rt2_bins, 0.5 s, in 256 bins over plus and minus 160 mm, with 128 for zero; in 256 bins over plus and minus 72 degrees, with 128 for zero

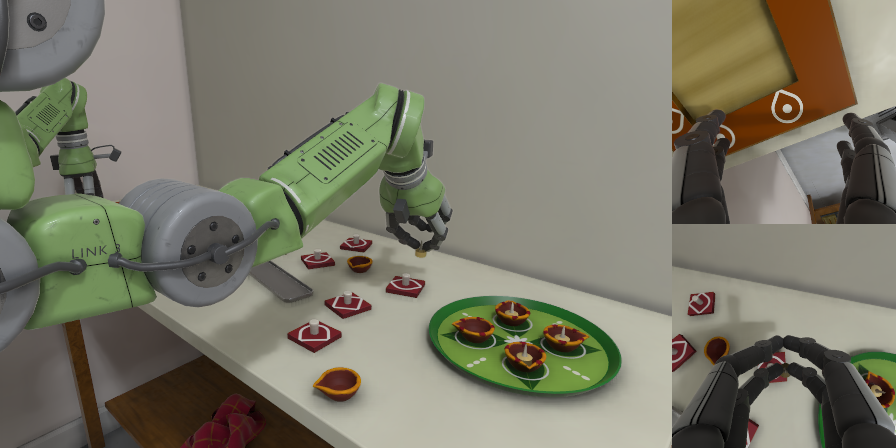R 642 -239 103, 61 7 -79, 10 -99 0, 0, tips 18 -7 146, 18 6 146, -18 11 147, -18 -9 147. L 482 509 67, 4 0 -100, -58 -81 -3, 126, tips 18 74 147, 18 -74 147, -18 -74 147, -18 74 147. Base. Camera -45 -538 360, 78 54 -31, 56 -83 -1

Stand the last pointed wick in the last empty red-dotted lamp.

0 72 55 122 128 128 115 255 128 128 128 128 128 128 128 128 128 128 128 128 128 128 128 128 128 128 0 128 128 128 128 128 128 128 128 128 128 128 128 128 128 128
